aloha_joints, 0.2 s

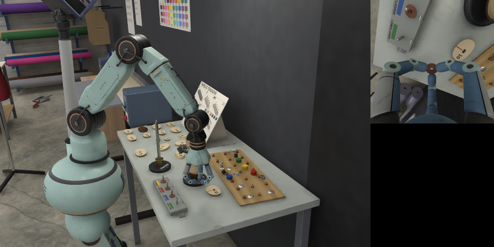R joints 42 32 109 4 36 -44, 355 -321 99, 0 0 -100, 100 -1 0, 18, tips 0 -18 133, 15 8 133, -14 8 133. Torso joints 321. Base. Camera -77 -1394 782, 32 88 -35, 93 -35 -5
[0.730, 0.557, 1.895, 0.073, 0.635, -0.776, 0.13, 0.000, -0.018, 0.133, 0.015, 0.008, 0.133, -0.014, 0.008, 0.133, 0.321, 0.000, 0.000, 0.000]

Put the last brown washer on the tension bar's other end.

[0.797, 0.521, 2.036, 0.081, 0.540, -0.853, 0.03, 0.000, -0.013, 0.130, 0.008, 0.003, 0.128, -0.007, 0.005, 0.128, 0.321, 0.000, 0.000, 0.000]
